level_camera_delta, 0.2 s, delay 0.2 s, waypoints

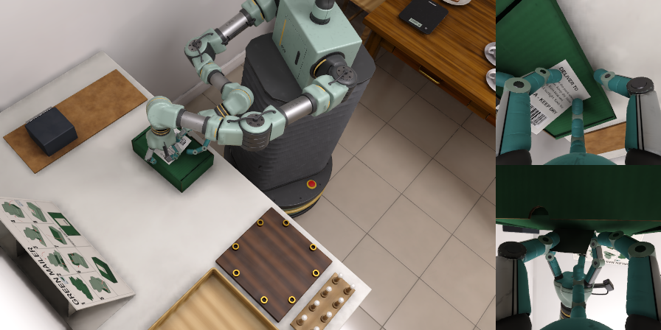R -61 1383 866, -76 45 -46, 30 -39 -87, 59, tips 0 -37 147, 33 19 147, -32 19 147. L -130 1403 822, -3 100 -3, -65 -4 -76, 51, tips 0 33 147, 29 -18 146, -29 -18 146. Base. Camera 1489, 10 86 49, 99 -11 0

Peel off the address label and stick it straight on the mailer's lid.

R504499505500500500501t500499499i500500500m499500500 L500509498499500500499t500500500i500500501m499501501 B500500499
